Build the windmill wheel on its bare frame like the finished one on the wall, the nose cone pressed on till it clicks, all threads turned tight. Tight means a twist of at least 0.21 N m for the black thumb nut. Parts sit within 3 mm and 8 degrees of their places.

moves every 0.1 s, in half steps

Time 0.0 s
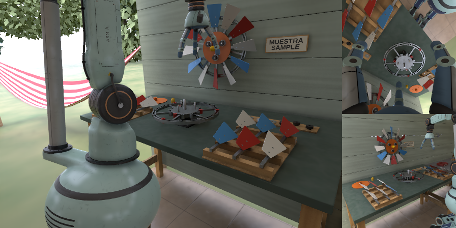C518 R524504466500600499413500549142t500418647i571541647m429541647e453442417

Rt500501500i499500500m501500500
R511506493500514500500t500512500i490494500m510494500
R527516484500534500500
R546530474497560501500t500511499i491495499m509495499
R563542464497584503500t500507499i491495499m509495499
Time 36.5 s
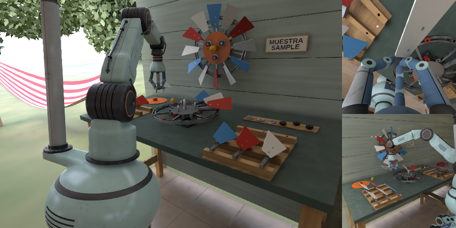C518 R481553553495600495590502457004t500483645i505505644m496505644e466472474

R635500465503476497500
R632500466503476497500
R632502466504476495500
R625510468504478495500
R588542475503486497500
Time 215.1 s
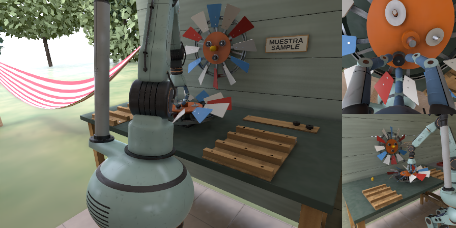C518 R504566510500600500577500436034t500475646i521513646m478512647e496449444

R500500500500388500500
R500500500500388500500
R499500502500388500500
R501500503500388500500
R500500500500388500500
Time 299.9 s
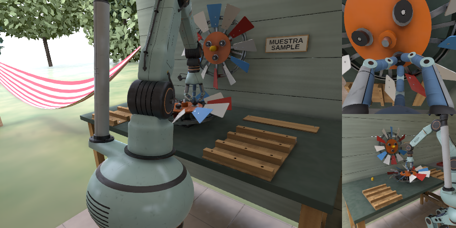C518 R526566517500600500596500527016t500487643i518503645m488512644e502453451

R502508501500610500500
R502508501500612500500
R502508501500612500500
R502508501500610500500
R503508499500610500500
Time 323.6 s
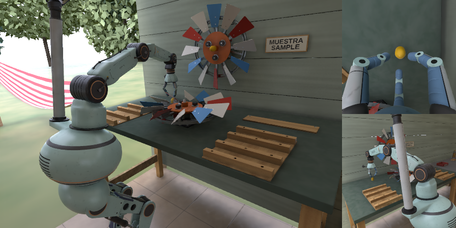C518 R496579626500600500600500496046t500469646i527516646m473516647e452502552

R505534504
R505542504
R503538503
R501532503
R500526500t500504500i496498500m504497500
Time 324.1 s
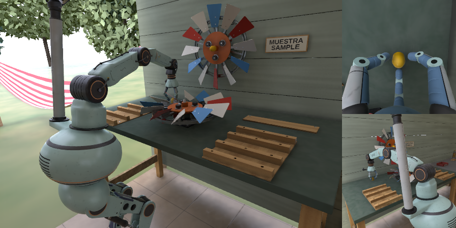C518 R497589626500600500600500496046t500469646i527516646m473516647e453508554

R500516500
R500506500m504497500
Rt500504500i496498500m505498500
Ri496498500m505498500
R500500500t500504500i496498500m505498500
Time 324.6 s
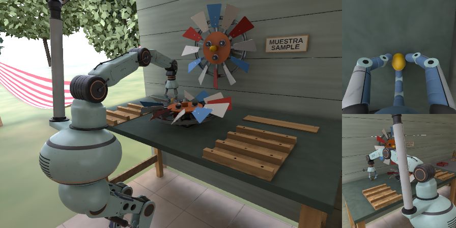C518 R497591626500600500600500496032t500476646i521512646m480512647e453508554

Rt500504501i496498500m504497500
Ri496498501m505497500
Rt500500499i500499500m501499499
Rt500512494i485491492m516490491
Rt500524487i471483480m529483479
Rt500531481i463479470m537478469
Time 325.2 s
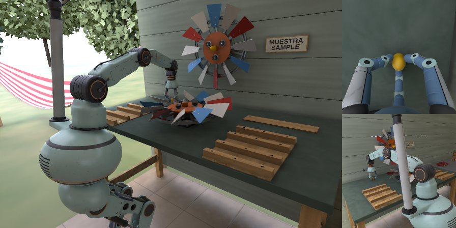C518 R497591626500600500600500496025t500478646i518510646m484510646e453508554

Rt500530482i465480471m535479471
Rt500527484i468481475m532481475
R500496500t500521489i474484482m526484482
R500478500t500520490i475485484m525484483
R500458500
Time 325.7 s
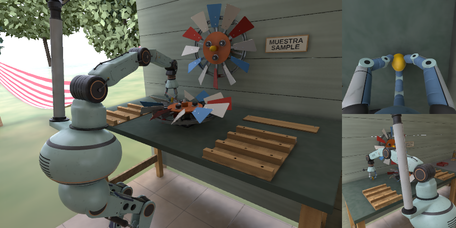C518 R497589626500600500600500496024t500479645i517510645m484510645e453507554

R500450500
R500452500
R500470500
hold
R500500500
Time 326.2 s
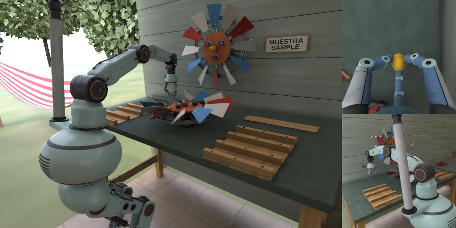C518 R497579626500600500600500496024t500479645i517510645m484510645e452504553

hold
hold
R498474499500498500500
R499446497
R498420495500496500500
R498408489499496502500
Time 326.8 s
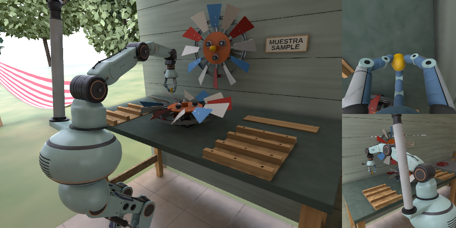C518 R497572626500600500600500498024t500479645i517510645m484510645e452500552

R499402468501494503500
R505410442502492501500t500522488i473483481m526483482
R509436412500490500500
R514466388500490500500t500521489i475484483m525484483
R519486375500490500500t500523488i473483482m526483482
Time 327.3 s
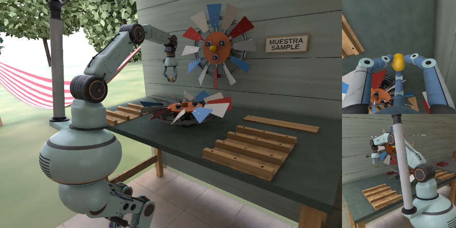C518 R498550611500600501600500505024t500479645i517510645m484510645e449476536

R522496372500490500500t500525486i470482478m530482478
R523502374499490502500t500528483i467480474m532480474
R523502376499490502500t500529482i466479472m534479472
R523502374500490500500
R523502374500490500500
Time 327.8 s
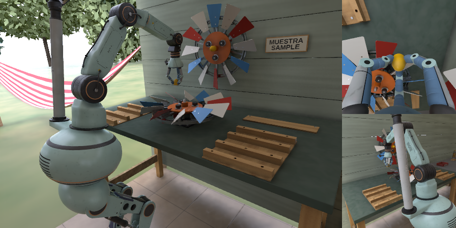C518 R504550573499600503599500516023t500479645i517510645m484510645e444459515

R523502376498488499500
R525500375498488499500
R523500374500490500500
R523502376500490500500
R519502385497490501500
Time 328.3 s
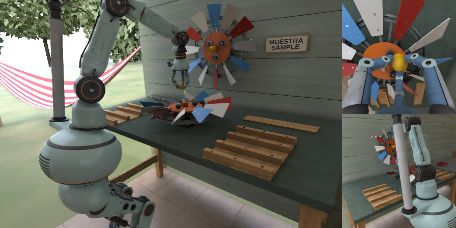C518 R510550538499600504597500526023t500479645i517510645m484510645e440451502

R518500400497492501500
R514500422498494499500
R509502448498496499500
R505500474t500527485i468480475m531479476
Rt500521489i474483482m525483483
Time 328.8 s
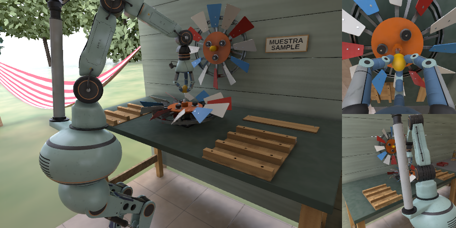C518 R513550520498600504595500531023t500479645i517510645m484510645e439450497

Rt500520490i475484483m524483484
hold
R500500500
hold
hold
R498520499
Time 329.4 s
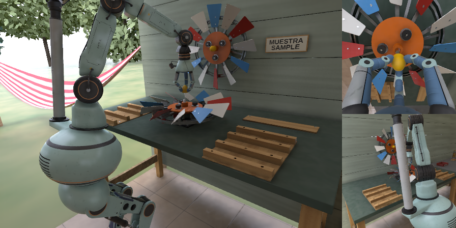C518 R513550520498600503595501531024t500479645i517510645m484509645e439450497

R494540500501500498500
R494542500
R496534500
R500526500
R500520500
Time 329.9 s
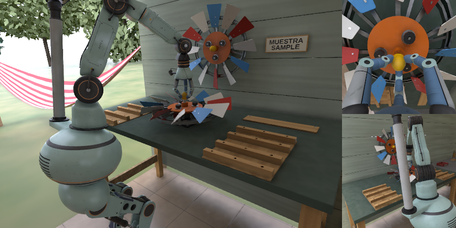C518 R512560520499600503595500531024t500479645i517510645m484509645e442451498

R500518500
R500520500
R500514500
hold
Rt500523488i474482481m526483483
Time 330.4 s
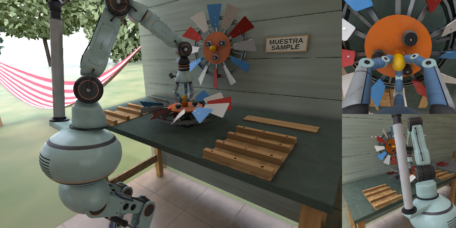C518 R512563520499600503595500531024t500479645i517510645m484509645e444452499

Rt500526486i471481478m529481479
R500502500t500530482i466478472m533479473
R500508500
R500512500
R500518500
